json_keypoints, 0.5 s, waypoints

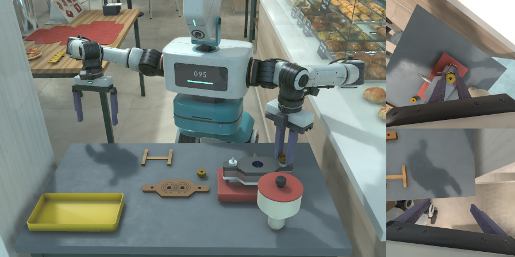R 343 -340 94, 14 1 -99, 8 -100 0, 128. L 437 346 124, 0 0 -100, 53 85 0, 27. Base. Camera 1384 386 788, -81 -27 -52, -31 95 -3
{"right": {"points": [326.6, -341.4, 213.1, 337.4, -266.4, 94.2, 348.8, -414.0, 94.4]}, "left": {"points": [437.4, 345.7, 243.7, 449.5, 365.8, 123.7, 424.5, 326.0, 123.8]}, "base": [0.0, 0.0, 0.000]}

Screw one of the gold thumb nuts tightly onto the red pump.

{"right": {"points": [326.8, -341.6, 212.9, 337.6, -266.7, 94.0, 349.0, -414.2, 94.1]}, "left": {"points": [437.2, 345.0, 243.6, 455.2, 343.3, 123.6, 419.4, 347.1, 123.6]}, "base": [-0.1, -0.1, 0.000]}
